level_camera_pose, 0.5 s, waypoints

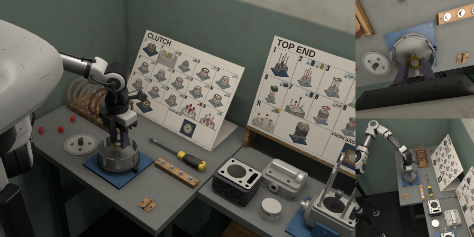R -132 745 879, 0 100 0, 79 0 -61, 32. Base. Camera 1643, 4 59 80, 100 -6 0
R467686470500600500579500439032 B500500500

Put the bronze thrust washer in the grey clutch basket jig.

R467692470500600500579500439000
